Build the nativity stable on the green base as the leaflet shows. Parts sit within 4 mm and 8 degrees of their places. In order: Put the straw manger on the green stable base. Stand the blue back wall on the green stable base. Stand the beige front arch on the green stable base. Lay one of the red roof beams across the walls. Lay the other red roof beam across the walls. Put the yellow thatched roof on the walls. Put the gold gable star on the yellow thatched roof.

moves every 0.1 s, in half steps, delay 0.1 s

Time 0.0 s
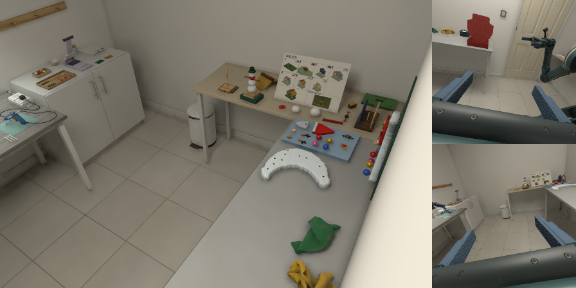C539 R274721333536507593593497464110e230788274 L209723440571518432431501428110e117760452

hold
B501500500
B503501499
B507502498
B510503498
B514504497
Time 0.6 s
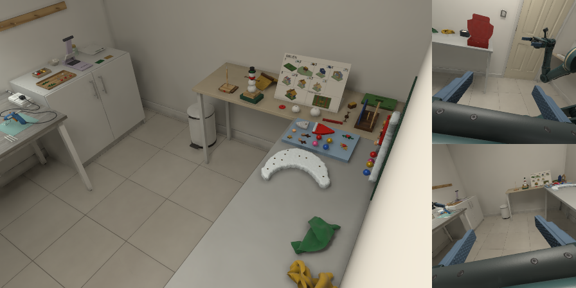C539 R275721334536507593593497464110e230788275 L210723441571518432431501428110e118760453

B517505496
B521506496
B524507495
B527507494
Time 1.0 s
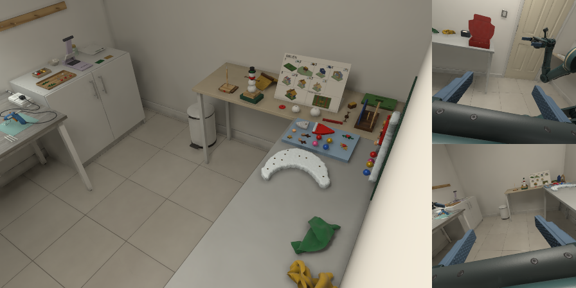C539 R279721339537507593593497463110e234788280 L215723446570518431430501429110e123760459

B530508493
B534509493
B537511492
B540511491
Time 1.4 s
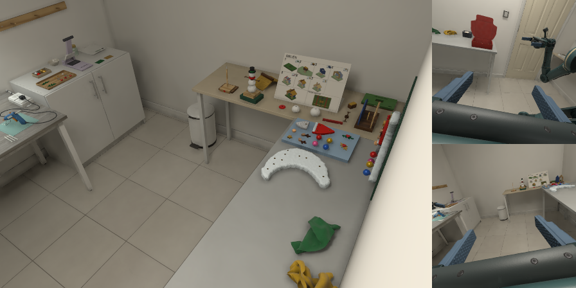C539 R285721347539507592592497462110e239788289 L224723456569518430429501430110e132760471

B542512491
B545512490
B548513490
B551514489
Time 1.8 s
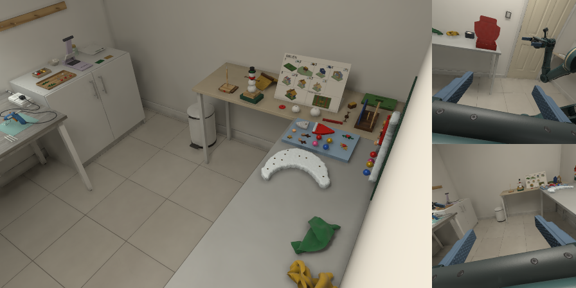C539 R295721359541507591591497459110e248788302 L237723469567518428427501432110e145760486

B554515488
B556516488
B558516487
B561516487
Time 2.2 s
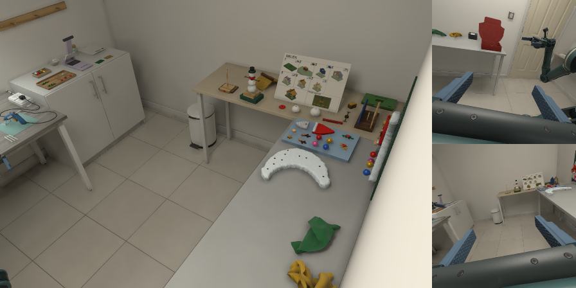C539 R309721373544507590590497456110e259788318 L254723486565518426424501435110e163760506

B562517486
B565518486
B566518486
B568518485
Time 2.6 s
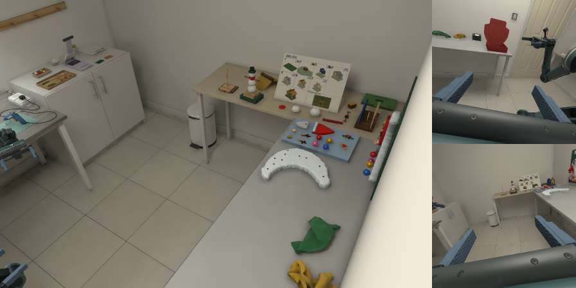C539 R324721390548507588588497453110e273788336 L274723504562518423422501438110e184760528

B570519485
B571519485
B573520484
B573520484
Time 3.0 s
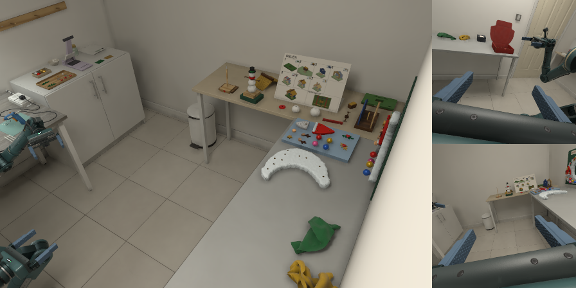C539 R343721407551507586586497449110e289788356 L298723524558518421419501441110e209760551

B574520484
B576520484
B576520483
B577521483
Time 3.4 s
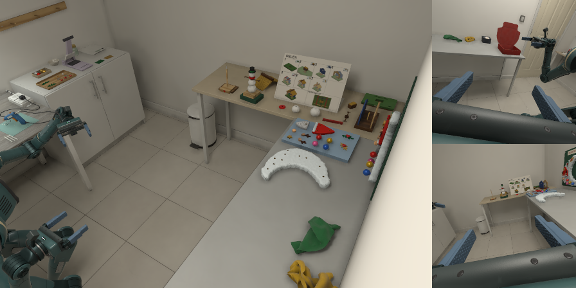C539 R364721425555507583583497445110e308788376 L324723543554518418417501445110e236760575

B578521483
B578521483
B577521483
B578521483
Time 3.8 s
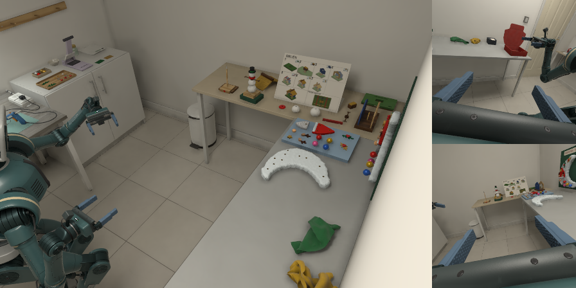C539 R386721442559507580581497441110e328788397 L352723563550518416414501449110e266760598

B578521483
B577521483
B576520483
B575520484
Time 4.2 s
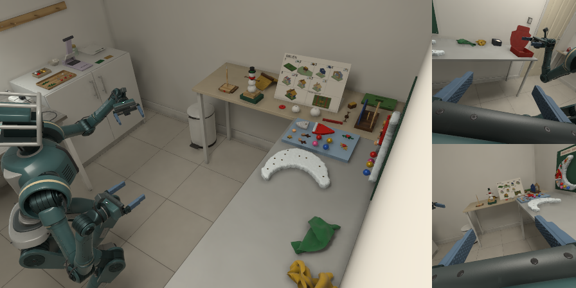C539 R410721459563507577577497437110e349788416 L382723580546518413412501453110e298760621

B575520484
B573520484
B573520484
B571519485
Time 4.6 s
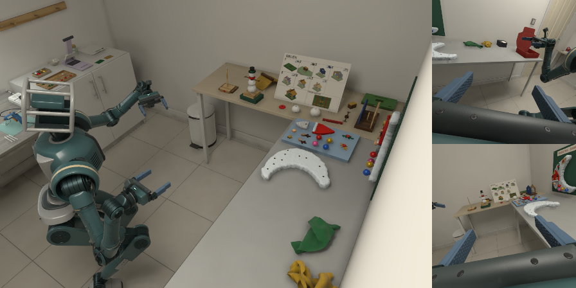C539 R433721473567507574574497433110e370788433 L411723596542518411409501458110e328760640

B570519485
B568518485
B567518485
B565518486
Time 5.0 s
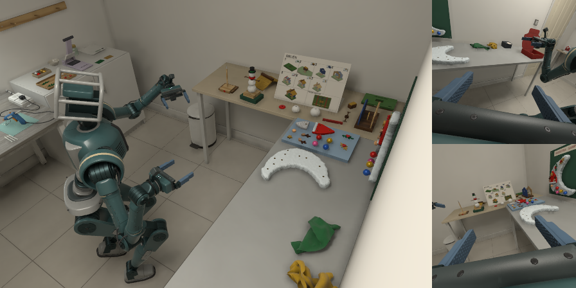C539 R455721486570507571571497430110e391788449 L438723610538518409408501462110e358760657

B562517487
B560517487
B558516487
B556515488
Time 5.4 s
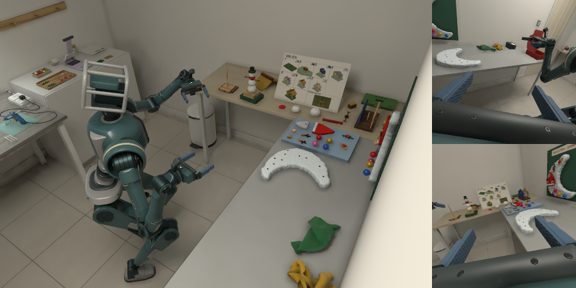C539 R476721497573507568569497427110e410788462 L464723621534518408406501465110e386760672

B553514489
B551514489
B548514489
B545513490
